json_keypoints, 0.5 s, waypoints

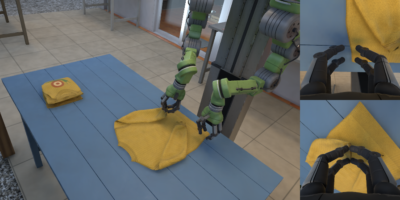R 348 -65 72, 11 -18 -98, -69 69 -21, 0, tips 18 -9 144, 18 6 143, -18 7 143, -18 -8 143. L 301 159 53, 0 0 -100, 0 -100 0, 26, tips 19 21 147, 18 -21 146, -18 -21 146, -18 21 147. Base. Camera 1064 535 775, -57 -58 -58, -76 64 10
{"right": {"points": [333.9, -44.1, 188.9, 354.4, -72.3, 73.6, 340.6, -58.5, 69.5], "thumb": [18.4, -9.1, 143.8], "index": [18.4, 5.9, 142.6], "middle": [-18.4, 7.2, 143.1], "ring": [-18.4, -7.5, 143.0]}, "left": {"points": [300.6, 159.6, 172.6, 300.8, 135.9, 52.7, 300.8, 182.2, 52.5], "thumb": [18.6, 21.0, 146.5], "index": [18.4, -21.3, 146.5], "middle": [-18.4, -21.1, 146.2], "ring": [-18.4, 21.1, 146.8]}, "base": [0.0, 0.0, 0.000]}

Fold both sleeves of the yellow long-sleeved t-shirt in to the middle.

{"right": {"points": [307.5, -17.3, 164.3, 339.6, -44.7, 51.6, 324.4, -32.9, 46.1], "thumb": [18.4, 14.9, 129.5], "index": [18.4, -25.7, 121.4], "middle": [-18.4, -25.3, 121.6], "ring": [-18.4, 25.3, 120.9]}, "left": {"points": [300.6, 159.6, 172.6, 300.8, 135.9, 52.7, 300.8, 182.3, 52.5], "thumb": [18.6, 21.2, 146.3], "index": [18.4, -21.6, 147.0], "middle": [-18.4, -20.6, 146.3], "ring": [-18.4, 21.2, 146.1]}, "base": [0.1, 0.0, 0.000]}
